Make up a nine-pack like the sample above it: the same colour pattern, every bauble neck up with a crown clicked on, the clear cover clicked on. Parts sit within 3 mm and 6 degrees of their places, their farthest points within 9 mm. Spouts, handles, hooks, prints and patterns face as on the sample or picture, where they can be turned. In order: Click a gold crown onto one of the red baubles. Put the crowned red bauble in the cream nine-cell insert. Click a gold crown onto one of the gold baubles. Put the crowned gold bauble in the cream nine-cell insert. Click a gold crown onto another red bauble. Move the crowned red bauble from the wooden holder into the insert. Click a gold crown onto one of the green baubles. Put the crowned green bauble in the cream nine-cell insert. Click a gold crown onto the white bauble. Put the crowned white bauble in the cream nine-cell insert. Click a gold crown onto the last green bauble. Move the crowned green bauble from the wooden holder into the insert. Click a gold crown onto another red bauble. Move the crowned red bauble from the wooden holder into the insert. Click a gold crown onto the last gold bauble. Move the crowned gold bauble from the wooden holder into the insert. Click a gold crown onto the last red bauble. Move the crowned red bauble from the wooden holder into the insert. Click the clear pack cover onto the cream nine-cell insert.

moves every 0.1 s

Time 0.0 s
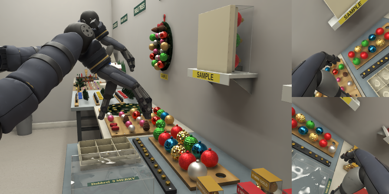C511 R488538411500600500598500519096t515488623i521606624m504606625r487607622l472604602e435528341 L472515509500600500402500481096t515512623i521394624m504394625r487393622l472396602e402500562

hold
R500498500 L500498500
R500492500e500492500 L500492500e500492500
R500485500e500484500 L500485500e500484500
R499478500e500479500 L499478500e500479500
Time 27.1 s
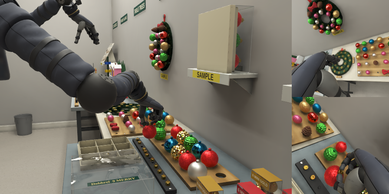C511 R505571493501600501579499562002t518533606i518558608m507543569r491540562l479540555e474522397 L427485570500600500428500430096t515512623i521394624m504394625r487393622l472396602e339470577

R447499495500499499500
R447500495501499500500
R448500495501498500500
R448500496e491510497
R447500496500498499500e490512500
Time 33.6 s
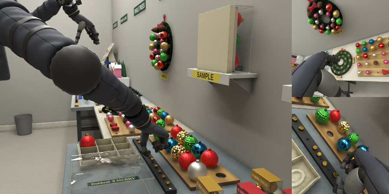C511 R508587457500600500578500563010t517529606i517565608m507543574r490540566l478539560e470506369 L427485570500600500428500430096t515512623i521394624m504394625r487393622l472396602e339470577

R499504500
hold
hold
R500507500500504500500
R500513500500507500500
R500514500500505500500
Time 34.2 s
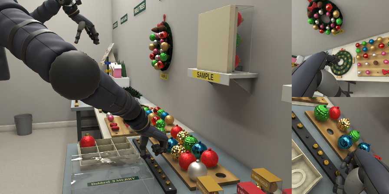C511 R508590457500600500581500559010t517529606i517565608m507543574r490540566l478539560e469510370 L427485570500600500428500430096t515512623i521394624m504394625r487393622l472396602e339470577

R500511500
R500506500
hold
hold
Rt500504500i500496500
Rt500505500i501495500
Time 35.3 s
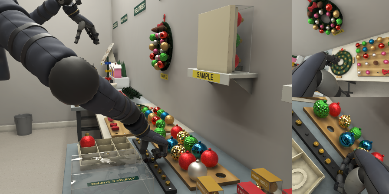C511 R508593457500600500582500557003t517532607i518558608m507543574r490540566l478539560e468512371 L427485570500600500428500430096t515512623i521394624m504394625r487393622l472396602e339470577

R500494500m500500497r500500497
R502486500t500503499i500497499r500500497l501500497
R511478501m500500497r500500497l500500498
R522475503r500501498l500500498
R532474505m500501498r500501498
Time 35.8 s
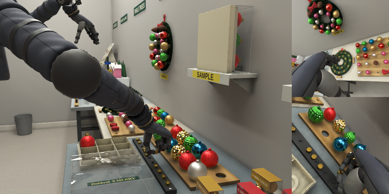C511 R512585457500600500582500557002t517533606i518558608m507543570r490540562l479540556e471508371 L427485570500600500428500430096t515512623i521394624m504394625r487393622l472396602e339470577

R537475506
R538477505
R534482505
R523493503
R511503501
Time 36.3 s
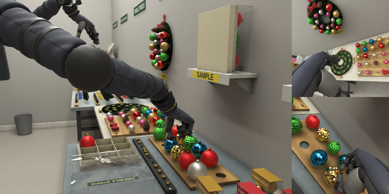C511 R530575460500600500582500557002t517534606i518558608m507544569r490541561l479540555e475506377 L427485570500600500428500430096t515512623i521394624m504394625r487393622l472396602e339470577

R503506500
R501503500
hold
hold
hold
R500503500e501499501
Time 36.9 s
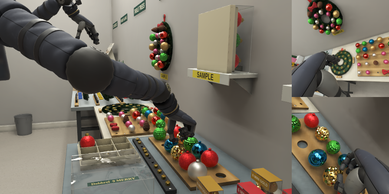C511 R531577460500600500582500557002t517534606i518558608m507544569r490541561l479540555e475507377 L427485570500600500428500430096t515512623i521394624m504394625r487393622l472396602e339470577

R500507500e501500502
R500507500
R500506500
hold
R500501500
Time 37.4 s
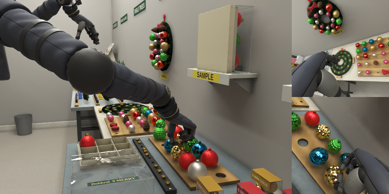C511 R531579460500600500582500557002t517534606i518558608m507544569r490541561l479540555e475508378 L427485570500600500428500430096t515512623i521394624m504394625r487393622l472396602e339470577

hold
hold
Rt501500500i500498499
Rt499500500i500499500
Rt500498500i500502500
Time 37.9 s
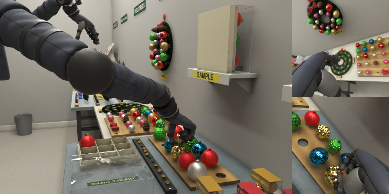C511 R531579460500600500582500557003t517533606i518558608m507544569r490541561l479540555e475508378 L427485570500600500428500430096t515512623i521394624m504394625r487393622l472396602e339470577

Rt500497501i500503500
Rt500497501i499503500
Rt500498500i499503500
Rt500500499m500500503r500500502l500500502
Rm500500504r500499503
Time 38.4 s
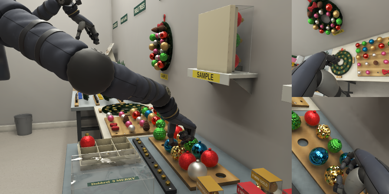C511 R531580460500600500582500557008t517530606i518563608m507544570r490541562l478539556e475508378 L427485570500600500428500430096t515512623i521394624m504394625r487393622l472396602e339470577

R500497500t500501500m500500504r500499503l500499502
R500492500m499500503r500500502l500500502
R500488500r500500502
R500488499l501500502
R500491499500507500500
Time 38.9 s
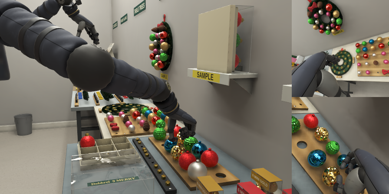C511 R531575460500600500583500556007t517531606i518563608m506544574r490540566l479539559e475506377 L427485570500600500428500430096t515512623i521394624m504394625r487393622l472396602e339470577

R499496499500520500500
R499499500500531500500
R500500501500536500500
R500500501500536500500
R500500500500535500500
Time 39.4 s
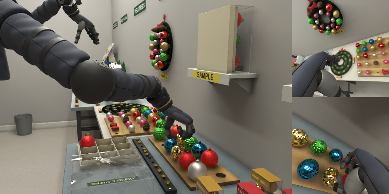C511 R531574460500600500600500502007t517531606i518563608m506544574r490540566l479539560e475514384 L427485570500600500428500430096t515512623i521394624m504394625r487393622l472396602e339470577

R500500500500526500500e502512521
R500500500499513500500
hold
hold
hold
Rt500505500i501495500
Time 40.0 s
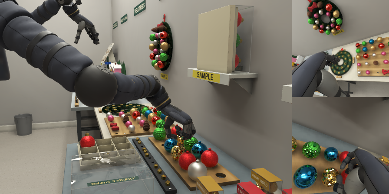C511 R531574460500600500599500484007t517531606i518563608m506544574r490540566l479539560e475517390 L427485570500600500428500430096t515512623i521394624m504394625r487393622l472396602e340470577

hold
Ri501494500
Ri500494500
Rt500501500i500494500
Rt500501500i501494499
